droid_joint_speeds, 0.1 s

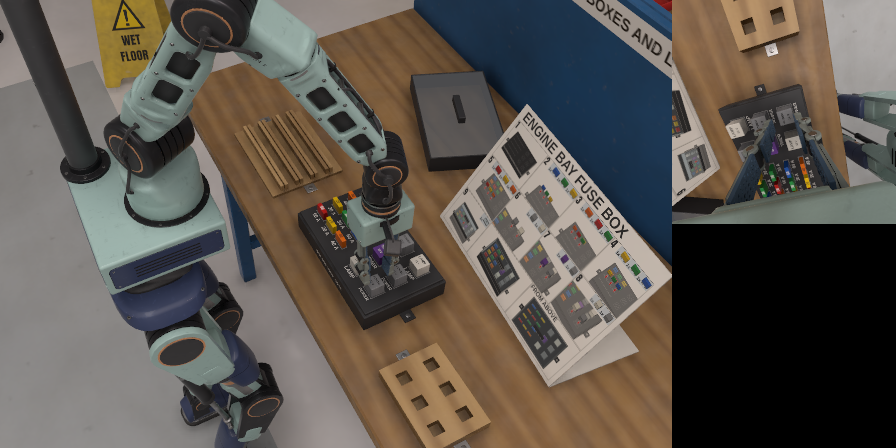R joints 62 26 26 126 -22 32 -110, 322 -243 110, 0 0 -100, -100 1 0, 35. Torso joints 428. Base. Camera -72 -873 1156, 28 56 -78, 89 -45 -1

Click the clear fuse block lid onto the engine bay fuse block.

[-0.32, 0.09, 0.27, -0.19, -0.18, 0.18, 0.78, 0.70, 0.000, 0.000, 0.000, 0.00]
